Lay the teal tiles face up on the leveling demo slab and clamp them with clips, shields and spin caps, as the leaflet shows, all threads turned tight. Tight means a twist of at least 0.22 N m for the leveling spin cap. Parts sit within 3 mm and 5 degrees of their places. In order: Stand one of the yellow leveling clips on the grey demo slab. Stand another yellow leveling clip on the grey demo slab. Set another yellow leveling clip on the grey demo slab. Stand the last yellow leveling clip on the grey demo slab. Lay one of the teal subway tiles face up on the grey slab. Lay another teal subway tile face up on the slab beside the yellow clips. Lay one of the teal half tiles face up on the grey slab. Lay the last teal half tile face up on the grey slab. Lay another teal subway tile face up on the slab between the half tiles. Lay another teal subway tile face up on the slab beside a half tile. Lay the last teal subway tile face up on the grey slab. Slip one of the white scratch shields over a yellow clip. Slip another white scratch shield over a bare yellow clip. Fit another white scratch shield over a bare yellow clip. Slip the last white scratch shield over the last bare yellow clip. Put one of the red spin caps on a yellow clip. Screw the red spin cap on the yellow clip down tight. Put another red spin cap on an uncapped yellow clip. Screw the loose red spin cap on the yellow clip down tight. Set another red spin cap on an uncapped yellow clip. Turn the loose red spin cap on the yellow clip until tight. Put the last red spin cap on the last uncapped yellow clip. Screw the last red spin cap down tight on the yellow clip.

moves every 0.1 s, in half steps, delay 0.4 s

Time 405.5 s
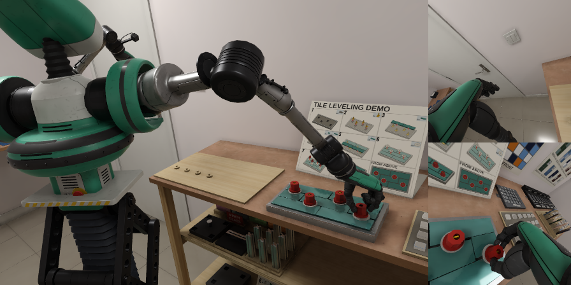C519 R590627427501600498600500508026t515526624i524566626m506567625r490540566l478539560e511520400 L407533585501600500481500402096t515512623i521394624m504394625r487393622l472396602e338534535

R496502503500600500500r500500497
R496502503498602500500i498487496m500492497r500500497l501500497
R498502502498602500500r500500497
R498502502498602500500r500500497l500500498
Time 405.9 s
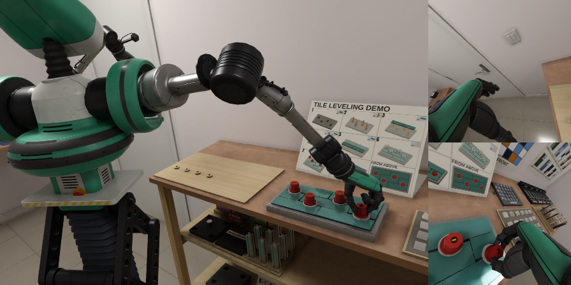C519 R589628427500600499600500490021t514528624i524565626m506564625r490540565l478539559e511522399 L407533585500600500481500402096t515512623i521394624m504394625r487393622l472396602e338534535

R498502502498604502500t505518495r500501497l500500498
R499502504498604502500
R498504502498602502500r500501497l500501498
R500502502500586500500t503511497i498493498m499497498r500500499l500500499
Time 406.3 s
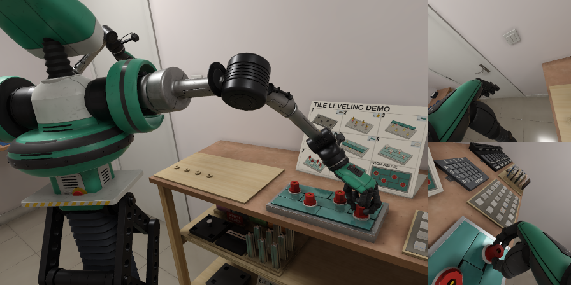C519 R589628427500600499570499428019t513530623i525564625m506562624r490540561l479540555e516528407 L408533585500600500481500402096t515512623i521394624m504394625r487393622l472396602e338534535

R500500502500552500500t500501500i500499500m500499500r500499501l500500501
Rt499499500i500501500m500501500
R500498500500500500500t500498500i500501500m501502500
R500498500500494500500t500498500i500502500m500502500
